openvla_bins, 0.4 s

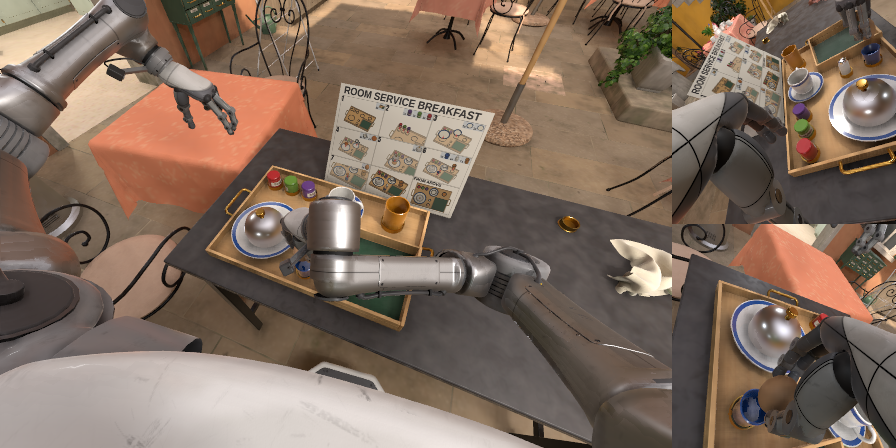R -78 58 589, 1 58 81, -59 -65 47, 34, tips 14 23 134, 26 73 136, 7 73 135, -11 47 60. L -331 -257 680, 0 58 81, -100 -7 5, 95, tips 10 5 134, 26 -106 136, 6 -107 135, -11 -44 71. Base. Head 14 54. Camera 1458, 0 -58 -82

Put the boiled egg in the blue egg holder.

127 137 140 130 128 127 47 128 128 128 128 128 128 128 128 128 128 128 128 128 128 128 128 128 128 234 128 128 128 128 128 128 128 128 128 128 128 128 128 128 128 128 128
